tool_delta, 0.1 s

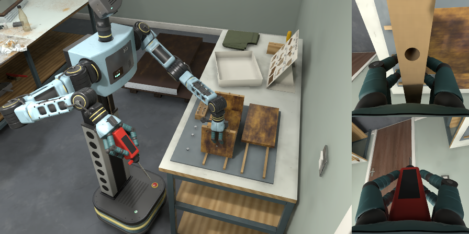R -180 766 725, 62 67 -41, 55 0 84, 35, tips 18 -27 129, 19 24 130, -19 25 130, -19 -25 130. L 192 1135 1135, 10 99 -4, 35 0 94, 21, tips 19 19 131, 19 -18 131, -19 -18 131, -19 19 131. Base. Camera 1277, -2 65 76, 100 3 0

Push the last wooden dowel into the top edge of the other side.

R499500501500500500485t500531487i504455470m505456473r504545471 L503501521499500500501m500500500r500498500 B500500500
